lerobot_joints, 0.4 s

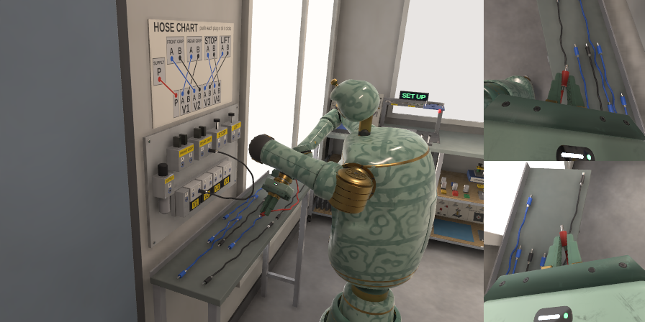R joints 128 59 -141 135 -161 113 -73, 407 -393 123, 26 -58 -77, -92 -39 -1, 12. L joints 111 -14 -114 93 -132 128 -56, 404 6 121, 25 59 -77, 92 -39 0, 12. Torso joints 282. Base. Camera -47 1266 773, 38 -87 -32, -91 -41 3
{"right_j1.pos": 128.4, "right_j2.pos": 59.3, "right_j3.pos": -141.4, "right_j4.pos": 134.9, "right_j5.pos": -161.0, "right_j6.pos": 113.2, "right_j7.pos": -72.8, "right_grip.pos": 11, "left_j1.pos": 111.1, "left_j2.pos": -13.6, "left_j3.pos": -114.5, "left_j4.pos": 92.7, "left_j5.pos": -132.2, "left_j6.pos": 127.9, "left_j7.pos": -56.2, "left_grip.pos": 11, "t1.pos": 281.8, "forward.pos": 0.0, "left.pos": 0.0, "turn_left.pos": 0.0}

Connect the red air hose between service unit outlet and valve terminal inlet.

{"right_j1.pos": 127.0, "right_j2.pos": 57.2, "right_j3.pos": -139.4, "right_j4.pos": 134.9, "right_j5.pos": -159.8, "right_j6.pos": 113.0, "right_j7.pos": -71.6, "right_grip.pos": 0, "left_j1.pos": 112.1, "left_j2.pos": -11.9, "left_j3.pos": -113.8, "left_j4.pos": 96.0, "left_j5.pos": -132.2, "left_j6.pos": 127.7, "left_j7.pos": -55.6, "left_grip.pos": 0, "t1.pos": 281.8, "forward.pos": 0.0, "left.pos": -0.1, "turn_left.pos": 0.0}
